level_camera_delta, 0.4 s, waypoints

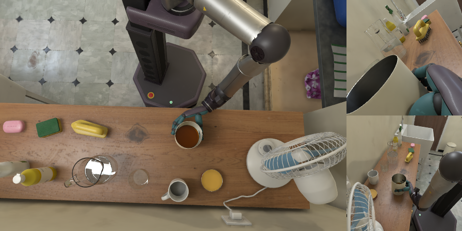R 52 913 77, -20 26 -94, -98 0 21, 96, tips 15 -15 122, 21 108 123, 4 101 126, -13 100 121, -28 99 105. Camera 976, -1 99 17, 100 1 0

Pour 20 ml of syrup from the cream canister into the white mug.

R499479496500500500493t501544504i499478505m500491501r500493501l500500500
